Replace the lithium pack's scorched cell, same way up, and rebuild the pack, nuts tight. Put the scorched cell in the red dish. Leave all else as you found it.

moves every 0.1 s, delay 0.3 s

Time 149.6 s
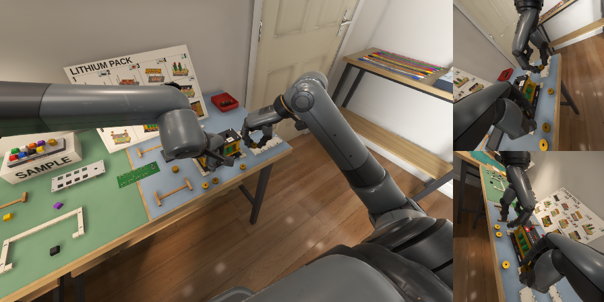C547 R523600354499600501404499527013t517531623i525561624m506559625r486543556e596598291 L493603335499600500470500405015t517469624i525437625m506437625r487460567e410525276

L500512499
L500511499
L500511499
L500511499
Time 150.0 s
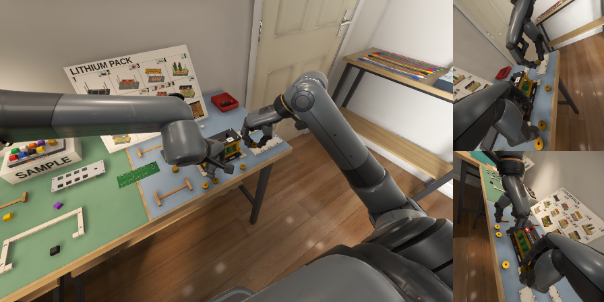C547 R523600354499600501404499527013t517531623i525561624m506559625r486543556e596598291 L494608335499600501470500405033t516478624i526429625m506428625r487460567e410527277

L500512499
L499512500
L500512500
L500511499
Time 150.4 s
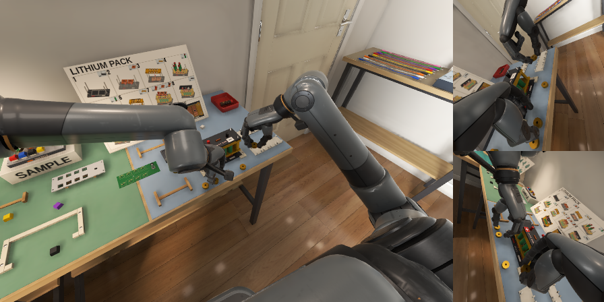C547 R523600354499600501404499527013t517531623i525561624m506559625r486543556e596598291 L494613335499600501470500405034t516478624i526429625m506428625r487460567e411529278

L500511499
L500511500
L500507500
hold
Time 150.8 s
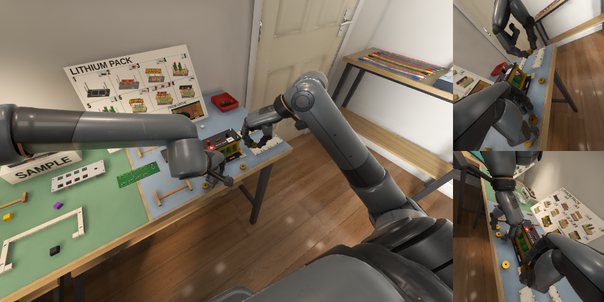C547 R523600354499600501404499527013t517531623i525561624m506559625r486543556e596598291 L494619334499600501470500405034t516478624i526429625m506428625r487460567e411532279

hold
Lt500495500i500504500m500504500
Lt500494500m500505500
Lt500494500i500505500m500505500
Lt500495500i500505500m500505500
